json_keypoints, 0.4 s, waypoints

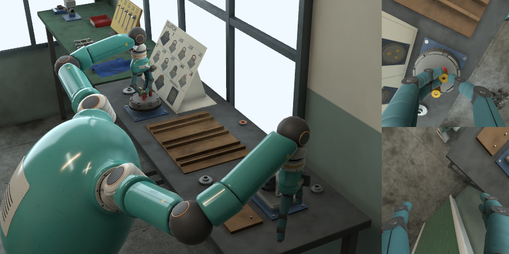R 430 -475 225, 1 1 -100, 65 76 1, 126, tips 0 -75 146, 12 74 147, -12 74 147. L 342 602 109, 1 0 -100, -90 -44 -1, 8, tips 0 13 145, 12 -12 147, -12 -13 146. Base. Camera -112 -1413 1070, 27 83 -49, 94 -33 -4
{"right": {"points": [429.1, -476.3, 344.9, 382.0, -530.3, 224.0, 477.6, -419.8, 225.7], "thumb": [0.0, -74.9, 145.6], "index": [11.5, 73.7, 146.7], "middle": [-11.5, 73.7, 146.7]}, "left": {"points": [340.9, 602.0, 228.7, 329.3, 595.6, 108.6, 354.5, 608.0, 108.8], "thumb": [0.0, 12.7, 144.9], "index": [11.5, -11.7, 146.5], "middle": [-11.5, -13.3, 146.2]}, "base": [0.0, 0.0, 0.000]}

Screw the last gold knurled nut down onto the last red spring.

{"right": {"points": [428.9, -475.5, 344.6, 381.8, -529.6, 223.8, 477.3, -419.1, 225.4]}, "left": {"points": [341.8, 602.2, 228.8, 330.1, 592.5, 108.7, 355.3, 611.9, 108.9], "thumb": [0.0, 14.9, 145.1], "index": [11.5, -14.4, 146.7], "middle": [-11.5, -15.9, 146.2]}, "base": [0.1, -0.2, 0.000]}
